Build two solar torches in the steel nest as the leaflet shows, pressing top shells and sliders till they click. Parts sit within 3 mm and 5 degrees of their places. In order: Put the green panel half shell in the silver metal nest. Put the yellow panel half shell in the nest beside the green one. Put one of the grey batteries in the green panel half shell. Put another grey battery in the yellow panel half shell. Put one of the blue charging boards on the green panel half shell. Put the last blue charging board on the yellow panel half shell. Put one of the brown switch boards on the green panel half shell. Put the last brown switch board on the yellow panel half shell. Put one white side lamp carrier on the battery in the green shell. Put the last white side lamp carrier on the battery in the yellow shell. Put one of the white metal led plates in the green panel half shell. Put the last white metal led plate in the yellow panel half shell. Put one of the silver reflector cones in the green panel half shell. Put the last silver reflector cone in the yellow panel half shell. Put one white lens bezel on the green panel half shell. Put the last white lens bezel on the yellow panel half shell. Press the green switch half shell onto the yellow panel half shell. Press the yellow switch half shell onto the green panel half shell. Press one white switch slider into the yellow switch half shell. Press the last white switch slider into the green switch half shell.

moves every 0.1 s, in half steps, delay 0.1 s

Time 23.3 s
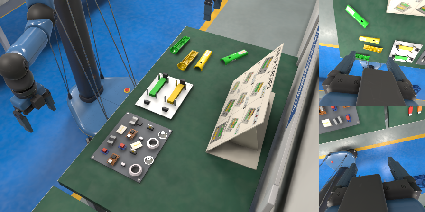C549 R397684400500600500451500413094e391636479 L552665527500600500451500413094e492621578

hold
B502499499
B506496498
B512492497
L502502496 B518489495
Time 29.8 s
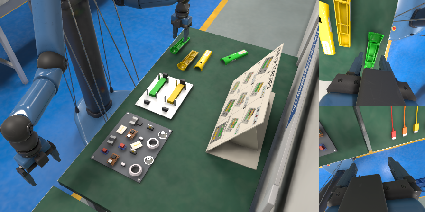C549 R401709365500600500445500417094e402661444 L521723562497600495415500553050e447674588

L500534504500502500500
L499530502
L498526499
L498516499
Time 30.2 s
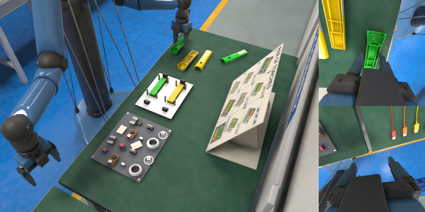C549 R401709365500600500445500417094e402661444 L522732563497600495416500554050e447674587

hold
hold
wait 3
L501498498
hold
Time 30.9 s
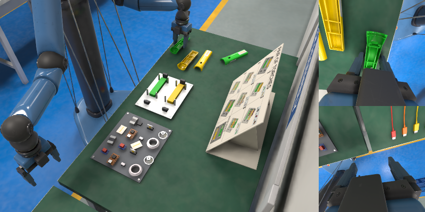C549 R401709365500600500445500417094e402661444 L522732563497600495416500554050e447674587

hold
hold
L500500500500500500482
hold
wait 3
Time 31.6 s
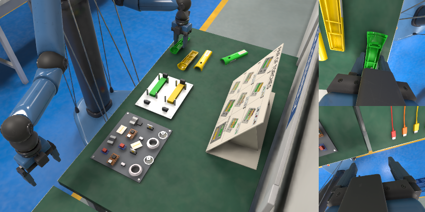C549 R401709365500600500445500417094e402661444 L522732563497600495416500554036e447674587

hold
L500488500
L500466500500500500495
L500448500
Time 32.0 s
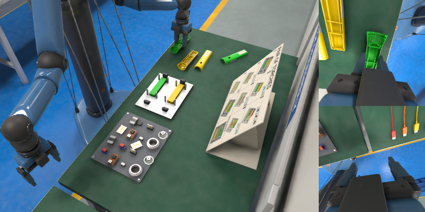C549 R401709365500600500445500417094e402661444 L522730563497600495416500554036e447674587

L499440497
L494440484
L487448463
L479464438502498501500
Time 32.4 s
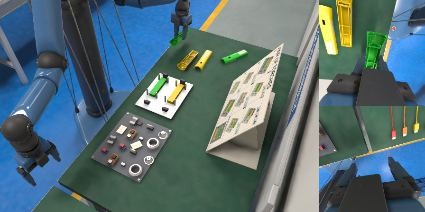C549 R401709365500600500445500417094e402661444 L521717560497600495416500554036e448674588

L471486419
L466500410500498500500
L466504405500498500500
L466504405500496500500
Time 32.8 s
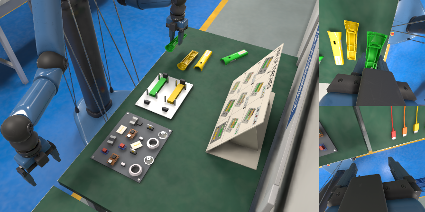C549 R401709365500600500445500417094e402661444 L514715542498600497415500553036e452675590

L466504405
L466504405500498500500
L466504405500498500500
L466504405500498500500
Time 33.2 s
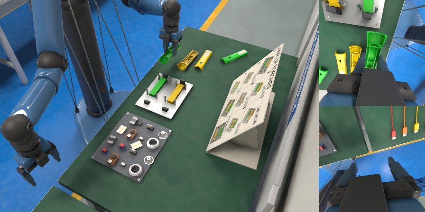C549 R401709365500600500445500417094e402661444 L506715519499600498414500551036e462676583

L466504405500498500500
L466504405500498500500
L466504405501498498500
L468504406501496498500
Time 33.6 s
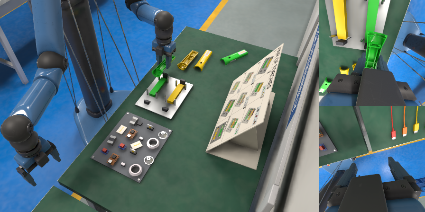C549 R401709365500600500445500417094e402661444 L499716500499600499413500550036e466675574

L467504408
L471502419500498500500
L478500440
L487500463
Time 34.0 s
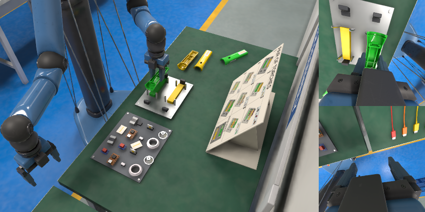C549 R401709365500600500445500417094e402661444 L491717480500600500412500548036e469671556

L494500484
hold
hold
hold
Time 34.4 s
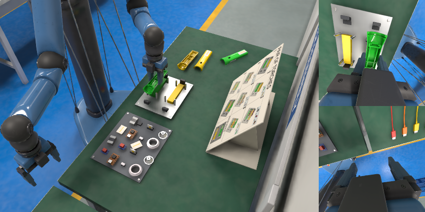C549 R401709365500600500445500417094e402661444 L491717478500600500412500548036e470671555

L501506498
L502512496
L501516498
L500520500
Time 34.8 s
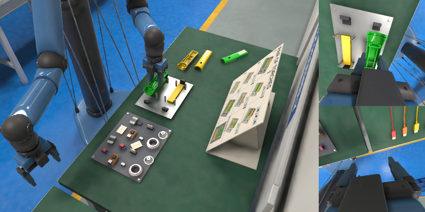C549 R401709365500600500445500417094e402661444 L491719478500600500412500548036e470671554

L500520500
L500518500
L500512500
hold
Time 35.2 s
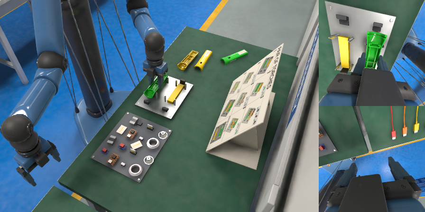C549 R401709365500600500445500417094e402661444 L491723478500600500412500548036e470671555

hold
hold
L500506500
L500512500
L500514500
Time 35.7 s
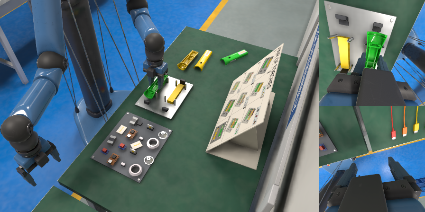C549 R401709365500600500445500417094e402661444 L491724478500600500412500548036e470671555

L499512502
L501508503
L501506503499500502500
L500506500
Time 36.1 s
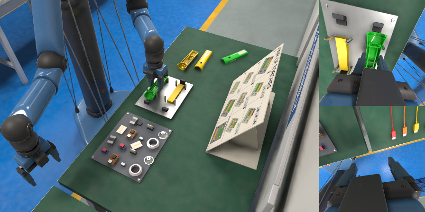C549 R401709365500600500445500417094e402661444 L491726478500600501412500548036e470671554

hold
L500504500
L500496500
L500488500
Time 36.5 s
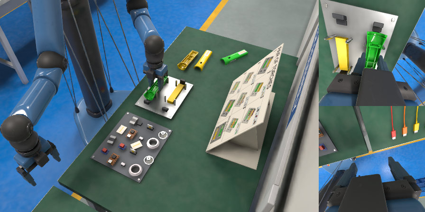C549 R401709365500600500445500417094e402661444 L491726478500600501412500548036e470671554

L500476500
L500468500
L500466500
L499468502
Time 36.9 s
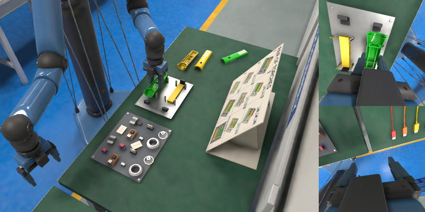C549 R401709365500600500445500417094e402661444 L491721478500600500412500548036e470671554

L499480502
L500492500
hold
hold
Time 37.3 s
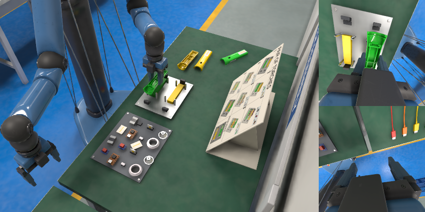C549 R401709365500600500445500417094e402661444 L491717478500600500412500548036e470670554

L500506500506500496500
L501512498510500494500
L501514498
L500516500503498499500
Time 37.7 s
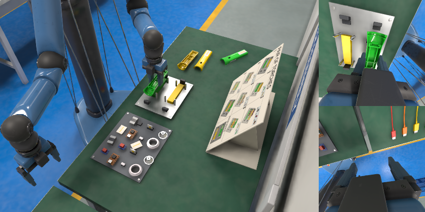C549 R401709365500600500445500417094e402661444 L491719477502600505412500548036e470670552

L499518502
L499518502
L500518500
L500518500
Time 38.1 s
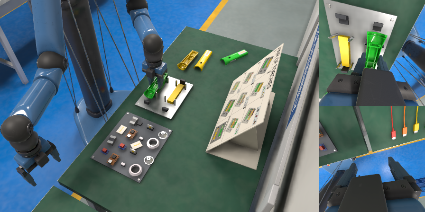C549 R401709365500600500445500417094e402661444 L491723478502600505412500547036e470670552

L500516500
L500516500
L501510503
L501508503
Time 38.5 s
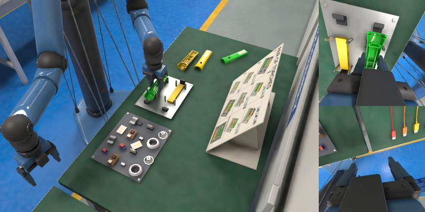C549 R401709365500600500445500417094e402661444 L491726477502600504412500547036e470670552

hold
hold
L501498503
L502490501
L501478498
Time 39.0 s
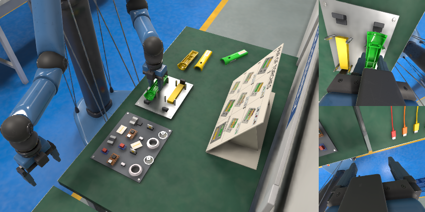C549 R401709365500600500445500417094e402661444 L491725478502600505412500547036e470670552

L500468500
L502464501
L501466503
L501478503
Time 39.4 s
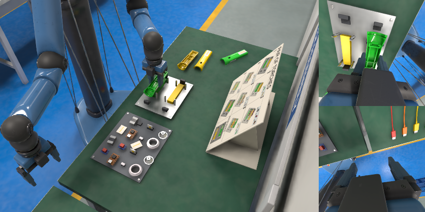C549 R401709365500600500445500417094e402661444 L491719478502600505412500547036e470670552

hold
hold
L498504499503500499500
L498510499
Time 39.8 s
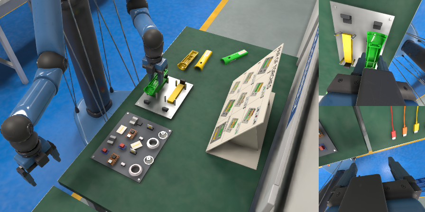C549 R401709365500600500445500417094e402661444 L491717478503600506412499547036e470669551

L498514499503500499500
L500518500
L500518500
L500518500
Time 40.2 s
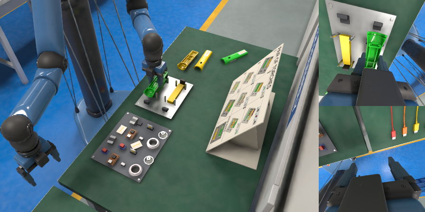C549 R401709365500600500445500417094e402661444 L491721478503600507412499547036e470669551

L499518502
L500516500
L500518500
L500516500
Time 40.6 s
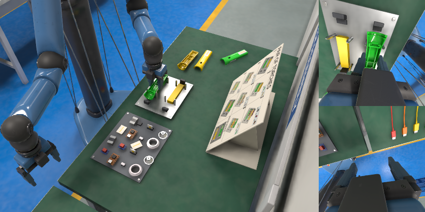C549 R401709365500600500445500417094e402661444 L491725478503600507412499547036e470669551

L500508500
L499508502
hold
hold
L499500502
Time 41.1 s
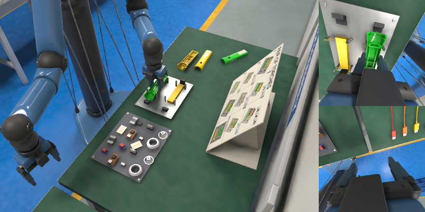C549 R401709365500600500445500417094e402661444 L491726477503600506412500547036e470669551

L500490500
L500478500
L500468500
L501466503
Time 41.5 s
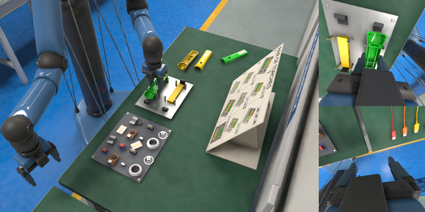C549 R401709365500600500445500417094e402661444 L491723477503600507412499547036e470669551

L501466503
L501478503
hold
hold
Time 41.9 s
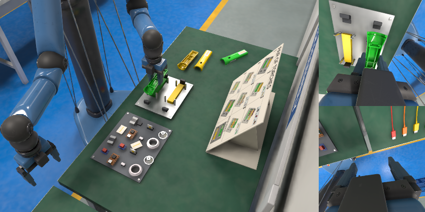C549 R401709365500600500445500417094e402661444 L491717478503600507412499547036e470669551

L500506500501500498500
L499510502
L499514502
L499518502
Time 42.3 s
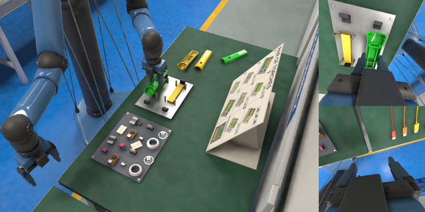C549 R401709365500600500445500417094e402661444 L491719478504600508412500547036e470669551

L500518500
L500518500
L500518500
L500518500
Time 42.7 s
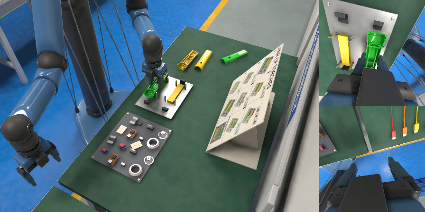C549 R401709365500600500445500417094e402661444 L491723478504600508412500547036e470669551

L500516500
L500516500
L500510500
L501508503503500499500
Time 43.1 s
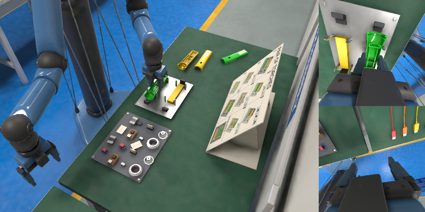C549 R401709365500600500445500417094e402661444 L491726478503600507412500547036e470669551

hold
hold
L501498503
L500490500
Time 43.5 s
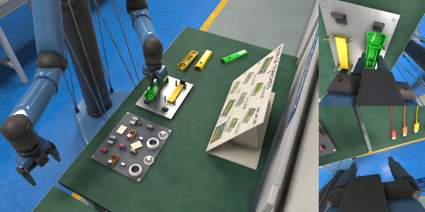C549 R401709365500600500445500417094e402661444 L491726478504600508412500547036e470669551

L501478498
L500468500
L499464502
L499466502
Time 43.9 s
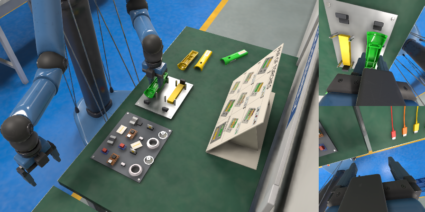C549 R401709365500600500445500417094e402661444 L491720478504600508412500547036e470669550

L499480502
L500492500
hold
hold
L499506502501500498500
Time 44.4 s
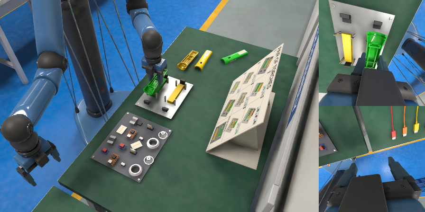C549 R401709365500600500445500417094e402661444 L491717478504600508412500547036e470669550

L499512502504500497500
L499516502
L500516500
L502518501
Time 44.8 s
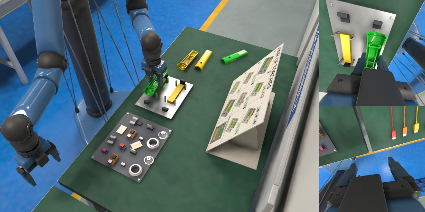C549 R401709365500600500445500417094e402661444 L491719478505599510412500547036e470669550

L502518501
L500518500
L499518502
L500518500
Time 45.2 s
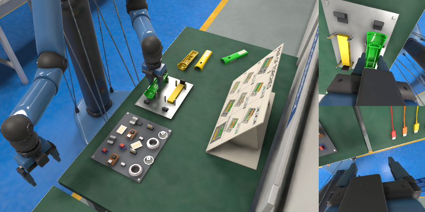C549 R401709365500600500445500417094e402661444 L491724478505599510412500547036e470669550

L500516500
L500510500
hold
hold
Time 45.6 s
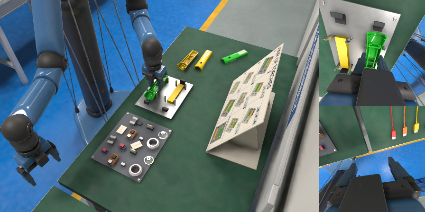C549 R401709365500600500445500417094e402661444 L491726478505600509412500547036e470669550

L499506502496500503500
L500504500491500505500
L500502500494500504500
hold
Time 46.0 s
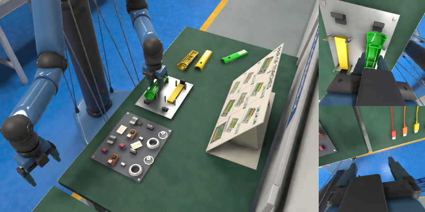C549 R401709365500600500445500417094e402661444 L491726478503600505412500547036e470670552

hold
hold
L500502500499500502514
hold
hold
